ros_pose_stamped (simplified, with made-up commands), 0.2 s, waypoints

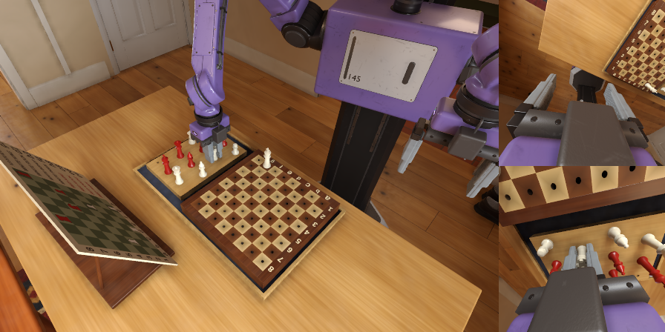R 430 -328 44, 0 0 -100, 97 -26 0, 19. L 469 161 270, 0 0 -100, 0 -100 0, 94. Camera 911 60 640, -60 -34 -72, -50 87 0
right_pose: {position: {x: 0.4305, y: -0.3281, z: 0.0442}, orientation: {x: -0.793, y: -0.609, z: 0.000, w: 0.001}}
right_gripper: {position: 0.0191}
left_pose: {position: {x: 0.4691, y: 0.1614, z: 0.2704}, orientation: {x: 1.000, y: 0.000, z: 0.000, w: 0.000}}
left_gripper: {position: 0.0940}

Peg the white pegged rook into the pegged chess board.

right_pose: {position: {x: 0.4302, y: -0.3206, z: 0.0790}, orientation: {x: -0.793, y: -0.609, z: -0.001, w: 0.000}}
right_gripper: {position: 0.0000}
left_pose: {position: {x: 0.4691, y: 0.1615, z: 0.2706}, orientation: {x: 1.000, y: 0.001, z: 0.000, w: 0.000}}
